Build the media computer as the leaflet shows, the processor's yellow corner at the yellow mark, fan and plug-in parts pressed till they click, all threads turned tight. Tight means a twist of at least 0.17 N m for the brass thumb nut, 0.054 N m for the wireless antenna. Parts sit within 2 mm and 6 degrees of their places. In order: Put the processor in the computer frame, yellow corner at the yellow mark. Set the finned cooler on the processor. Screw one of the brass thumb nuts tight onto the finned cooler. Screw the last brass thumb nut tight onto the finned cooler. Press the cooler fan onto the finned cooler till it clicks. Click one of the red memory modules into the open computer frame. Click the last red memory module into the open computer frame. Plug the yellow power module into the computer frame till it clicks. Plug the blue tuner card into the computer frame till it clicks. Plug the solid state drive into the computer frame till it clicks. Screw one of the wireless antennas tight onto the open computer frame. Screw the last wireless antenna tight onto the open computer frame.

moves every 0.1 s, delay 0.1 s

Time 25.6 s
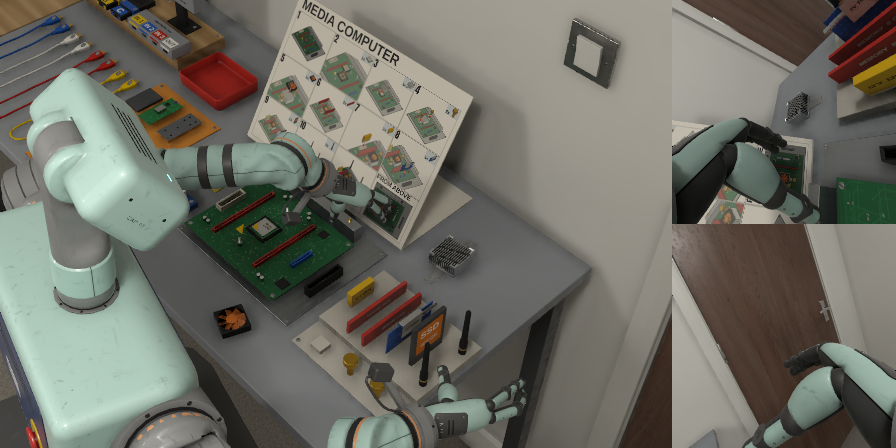C546 R548763437535534587594489467080t513490603i518589604m503590605e476799362 L514807552512595529401511506072t513502605i518418606m503416605e412772540

L532496492507517500500t499500500i500501500m500502500
L532496492507517500500t500503499i500499499
L532496493507516499500t500499500i500501500m500501500
L532496492507516499500t500496500i500502500m500501500
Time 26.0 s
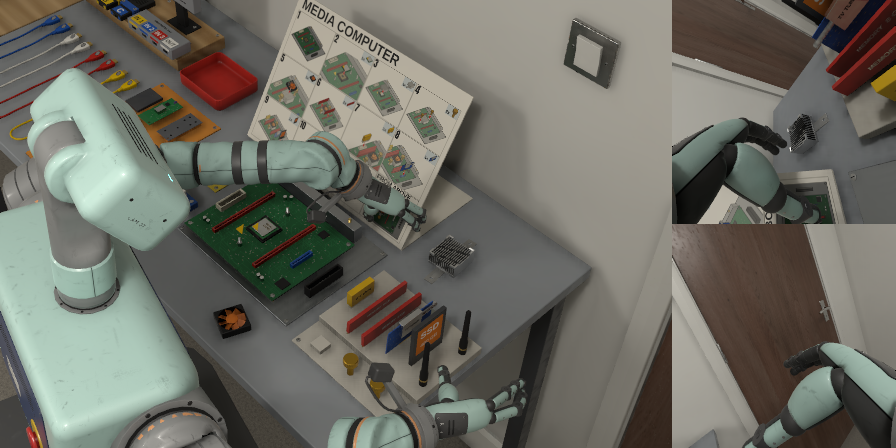C546 R548763437535534587594489467080t513490603i518589604m503590605e476799362 L529806549520591536406508532071t513502605i518419605m503418605e425769542

L532497492507517500500t500501500i500501500
L532498493507517500500t500496500i500503500m500502500
L531500493507516500500t500501500i500499500m500500499
L529503493507515500500t500496500i500502500m500501500
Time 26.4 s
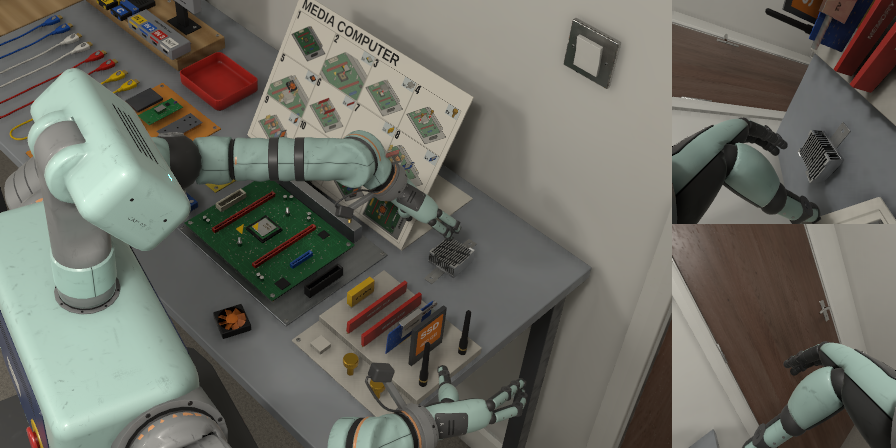C546 R548763437535534587594489467080t513490603i518589604m503590605e476799362 L544806546530587539417504555067t513499605i518421606m503419605e439764540

L522506495505512500500t500502499i500499500m500501500
L513508496503508500500
L505504498
L500500499
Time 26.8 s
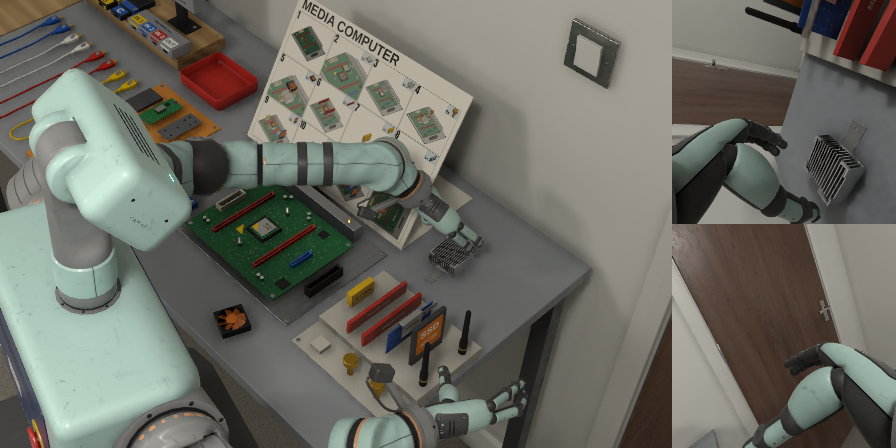C546 R549763437535534587594489467080t513490603i518589604m503590605e476799362 L553809544536585539426500568067t513500604i518420606m503420605e450762535

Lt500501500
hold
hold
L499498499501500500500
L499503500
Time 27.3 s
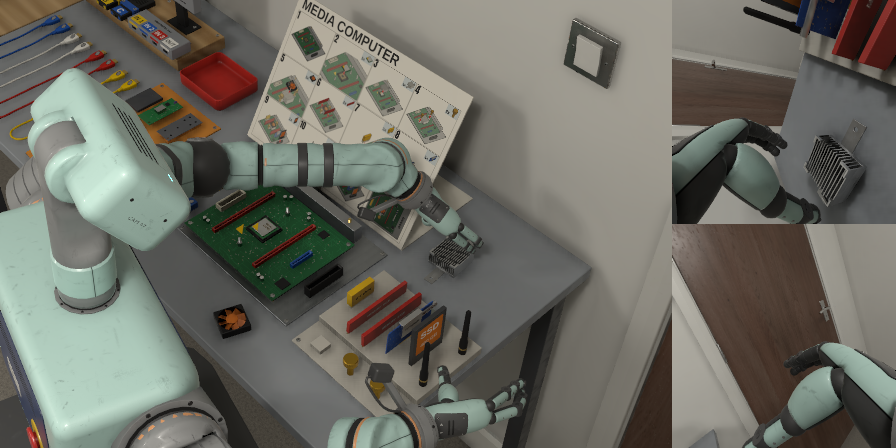C546 R548763437535534587594489467080t513490603i518589604m503590605e476799362 L553809544536585539426500568069t513501604i518420606m503420605e450762535

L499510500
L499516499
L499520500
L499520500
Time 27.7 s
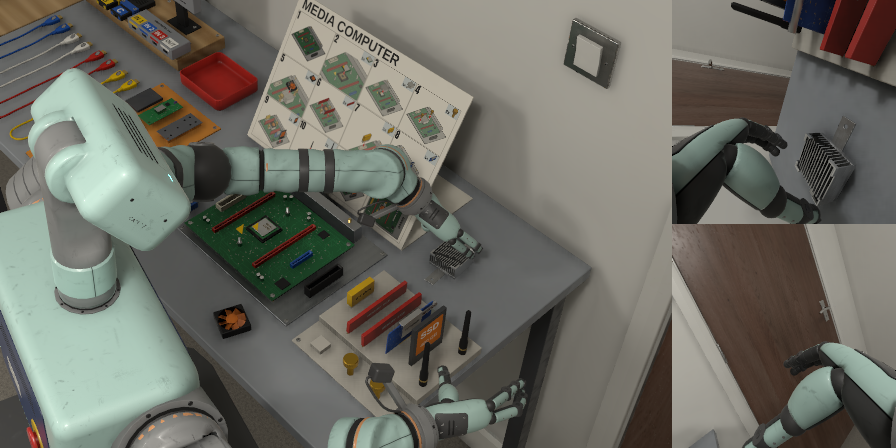C546 R548763437535534587594489467080t513490603i518589604m503590605e476799362 L553814544536585540426499568069t513501604i518420606m503420605e451764533

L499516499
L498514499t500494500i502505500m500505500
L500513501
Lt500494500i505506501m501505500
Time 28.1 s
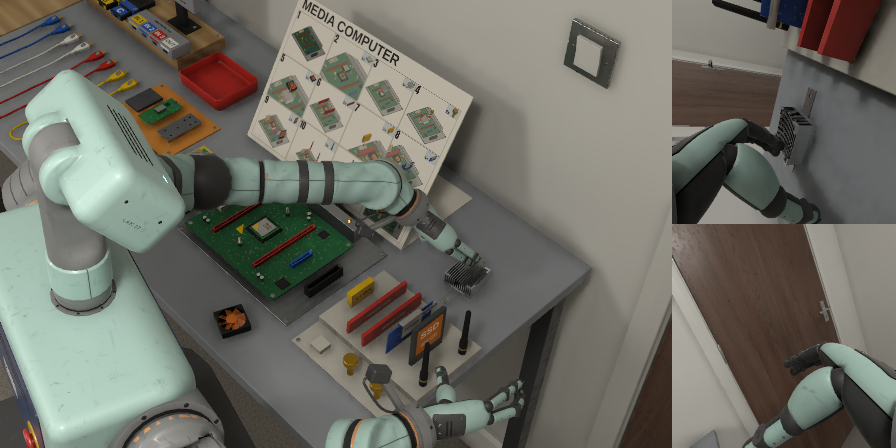C546 R547762437535534587594488467080t513490603i518589604m503590605e476799362 L553819544538584539426502568068t513500604i512419605m503420605e452766531

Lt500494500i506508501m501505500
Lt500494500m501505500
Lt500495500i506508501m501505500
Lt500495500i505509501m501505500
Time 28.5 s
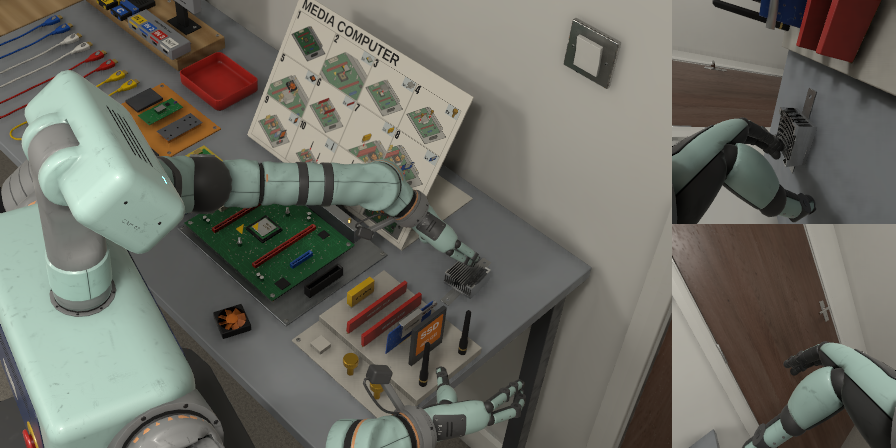C546 R548762437535534587594489467080t513490603i518589604m503590605e476799362 L553819544539584538427503568057t513493604i512420604m503425605e452766531

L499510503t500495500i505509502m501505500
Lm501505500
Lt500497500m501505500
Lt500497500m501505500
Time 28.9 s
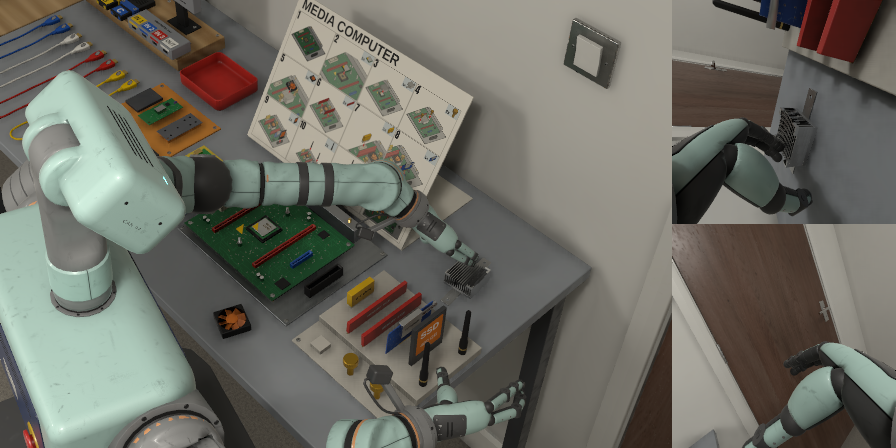C546 R548762437535534587594489467080t513490603i518589604m503590605e476799362 L553819544539584538427503568049t513487604i512421604m503430605e452766531

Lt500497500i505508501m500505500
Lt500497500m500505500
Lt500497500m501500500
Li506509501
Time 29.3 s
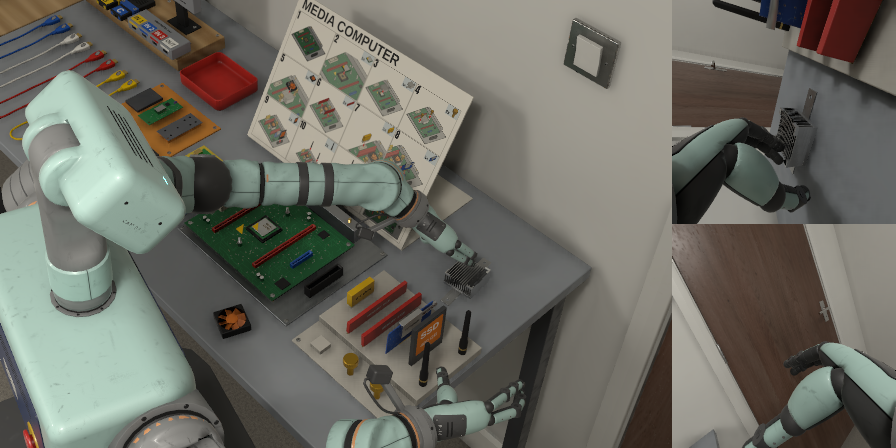C546 R548762437535534587594489467080t513490603i518589604m503590605e476799362 L553819544539584538427503568045t513484604i512421604m503433605e452766531

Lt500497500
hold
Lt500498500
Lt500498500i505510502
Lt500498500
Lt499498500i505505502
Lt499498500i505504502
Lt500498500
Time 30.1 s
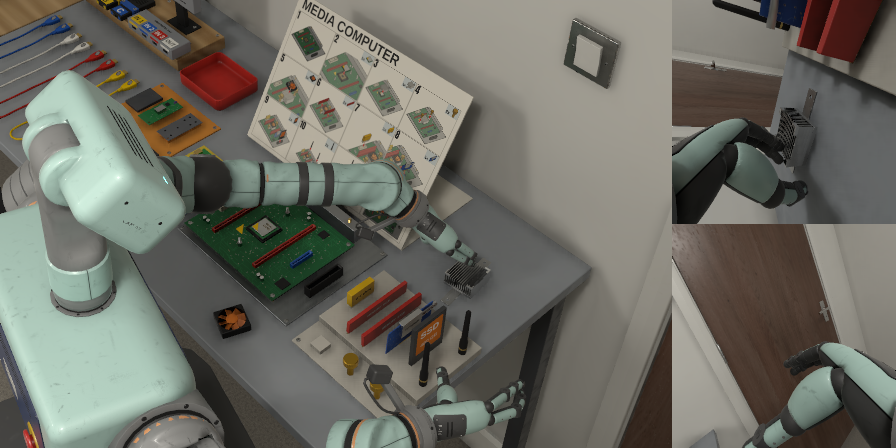C546 R548762437535534587594489467080t513490603i518589604m503590605e476799362 L553819544539584538427503568040t513479604i512420604m503433605e452766531

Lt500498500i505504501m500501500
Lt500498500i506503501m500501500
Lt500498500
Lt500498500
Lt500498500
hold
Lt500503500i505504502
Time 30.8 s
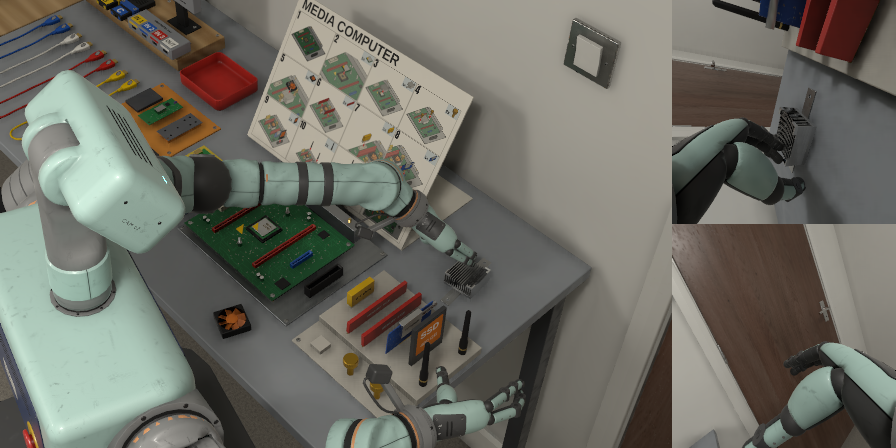C546 R548762437535534587594488467080t513490603i518589604m503590605e476799362 L553819544539584538427503568037t513475604i512419604m503432606e452766531

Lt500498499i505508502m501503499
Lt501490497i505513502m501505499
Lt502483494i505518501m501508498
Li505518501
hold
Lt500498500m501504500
